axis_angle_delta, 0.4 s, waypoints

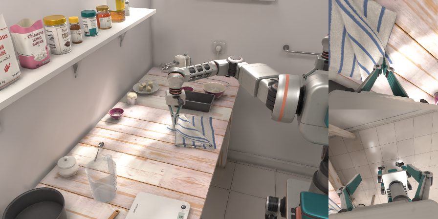R 489 75 996, 0 0 -100, 0 -100 0, 144. L 146 775 851, -1 0 -100, -40 92 1, 2. Camera -1096 384 1720, 80 29 -52, 34 -94 -1

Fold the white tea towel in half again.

right position: 0.0 -0.1 0.0; rotation: 0.92 0.36 -0.12 0.1
left position: 5.0 -4.7 7.3; rotation: 0.27 0.25 0.93 10.9; gripper: 0.4
